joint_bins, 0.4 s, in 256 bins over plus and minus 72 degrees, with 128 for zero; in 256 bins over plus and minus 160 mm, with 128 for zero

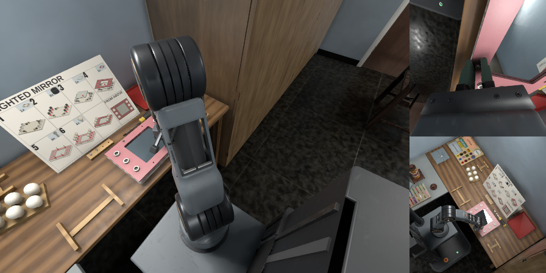R joints 31 18 130 1 33 -149, 352 -172 832, 0 1 -100, 89 47 0, 15. Torso joints 435. Base. Head -55 53. Camera -17 106 1454, 35 -50 -80, -82 -57 0

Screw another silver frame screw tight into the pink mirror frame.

128 128 128 128 128 100 1 128 128 128 128 128 128
